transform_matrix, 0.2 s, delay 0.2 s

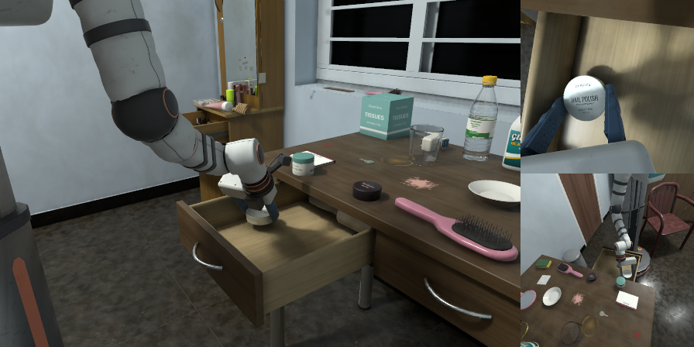R 367 -355 664, 49 -16 -86, -31 -95 1, 71. Camera -427 -505 1079, 91 20 -36, 21 -98 -2
matrix: 0.816 -0.311 0.487 0.367 -0.264 -0.950 -0.164 -0.355 0.514 0.005 -0.858 0.664; gripper: 0.071

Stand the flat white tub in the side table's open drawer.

matrix: 0.815 -0.314 0.488 0.367 -0.267 -0.950 -0.164 -0.353 0.514 0.003 -0.858 0.646; gripper: 0.058
